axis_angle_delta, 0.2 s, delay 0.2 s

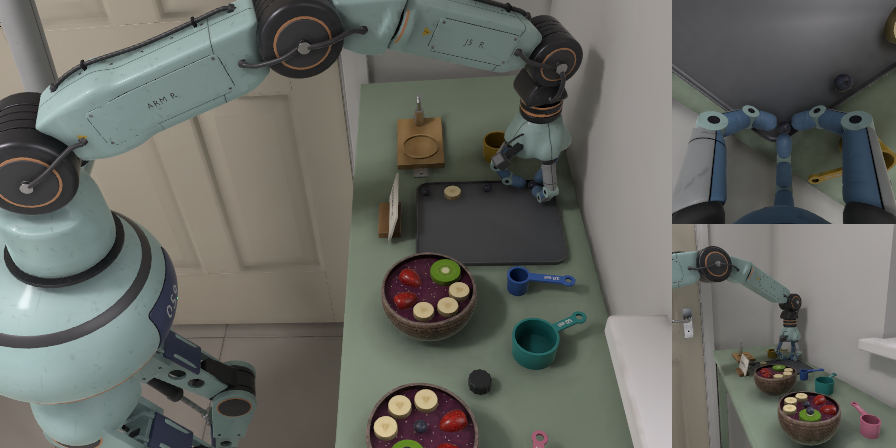R 661 104 867, 1 0 -100, -18 98 0, 20, tips 0 -18 132, 16 9 132, -16 9 132. Camera 389 -707 1641, -4 71 -70, 99 -5 -11

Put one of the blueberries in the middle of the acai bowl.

position: -0.6 -0.9 -0.2; gripper: 1.5; thumb: 0.0 0.0 0.0; index: -0.2 -0.1 0.0; middle: 0.2 -0.1 0.0
